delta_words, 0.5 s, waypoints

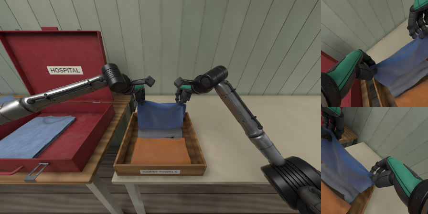R 99 274 449, -12 98 17, -24 -20 95, 0, tips 21 44 121, 25 60 126, 3 57 124, -13 53 122, -28 54 109. L -88 271 444, 10 98 18, -13 20 -97, 0, tips 13 -45 121, 17 -60 126, 4 -58 125, -12 -52 121, -28 -54 109. Base. Head 0 25. Camera 493, 0 55 83, 100 0 0

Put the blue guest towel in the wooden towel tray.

R down 37 near 32 tipnear 4 cw 3 tipright 1t500529484i494479491m502490496r500499500l500500500 L right 1 down 38 near 28 tipnear 4t507473485i503523490m501510495r500499500l500500500 B500500500
